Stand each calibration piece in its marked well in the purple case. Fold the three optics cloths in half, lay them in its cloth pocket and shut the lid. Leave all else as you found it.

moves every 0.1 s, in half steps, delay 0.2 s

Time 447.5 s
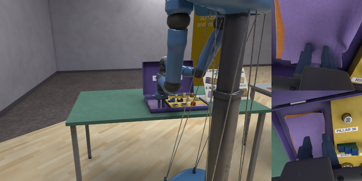C517 R553619660490599499599510513023e616571606 L549647612501600500599499514022e554576534

L510494500
L517496503
L521498505
L522498507
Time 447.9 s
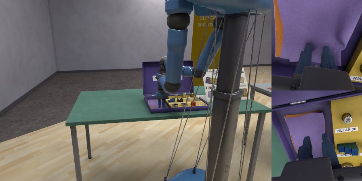C517 R553619660490599499599510513023e616571606 L550646612500600500599500514022e554576533

L522500507
L521502505
L519500506
L516500506
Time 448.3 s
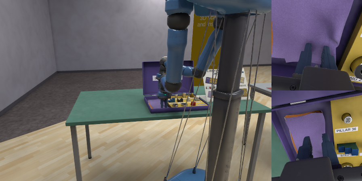C517 R553619660490599499599510513023e616571606 L555646614500600500599500514022e555576534

L512502503
L508502501
hold
hold
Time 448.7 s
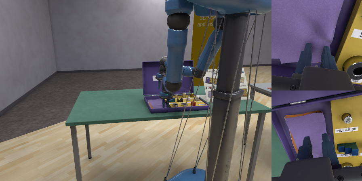C517 R553619660490599499599510513023e616571606 L558646615500600500599500514022e555576535

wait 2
L500502500
L500504500
L499504498498502501500
L499504498
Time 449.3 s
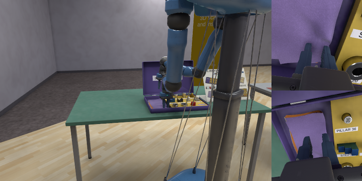C517 R553619660490599499599510513023e616571606 L558647615500600500599500514022e555576536

L500504500500500500500
L500504500
hold
L500500500
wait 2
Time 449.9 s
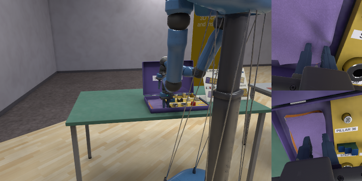C517 R553619660490599499599510513023e616571606 L558647615500600500599501513022e555575536

hold
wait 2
R523500501506494501500 L499486498
R548500502510486500500 L499472498
R571502503514480502500 L500460500
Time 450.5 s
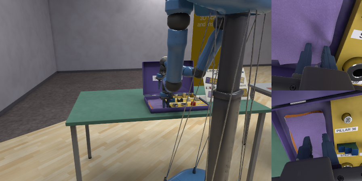C517 R553619660490599499599510513023e616571606 L558647615500600500599500513022e555575536

R584502504517476503500 L500450500
R590502505518476502500 L496448501503500500500
R588502506518476502500 L490450503506500501503
R587502505518474502500 L482452506507500500500
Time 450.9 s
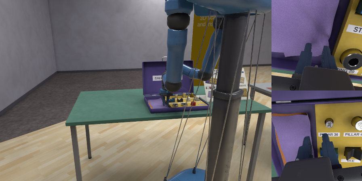C517 R567620661488599507595510529023e627575598 L558639615500600500599500513022e555576535

R587502505520474500500 L476454507510500500506
R587502505520476500500 L473456510511498502500
R584502504518476502500 L474456509511500502500
R567500504516482501500 L480464507510500503500
